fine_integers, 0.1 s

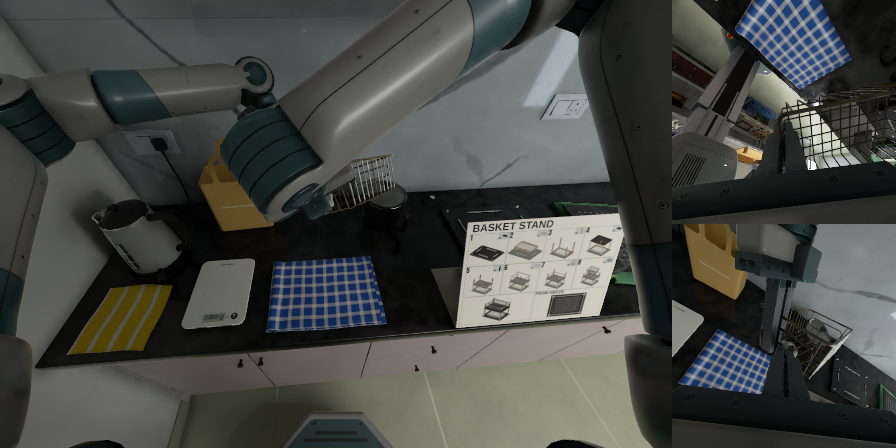R 500 29 1229, 69 -10 -72, 29 -88 39, 3. L 526 48 1186, -49 -44 -76, 82 -53 -23, 5. Base. Head 0 46. Camera 137 2 1531, 69 0 -72, 0 -100 0
49962,2893,122894,26170,6096,10149,298,52593,4762,118628,24243,14562,-10381,541,0,0,0,-11,8011

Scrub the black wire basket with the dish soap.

50142,2956,122674,26104,6204,10258,0,52578,4738,118807,24172,14477,-10449,0,-4,-13,1,-31,8005
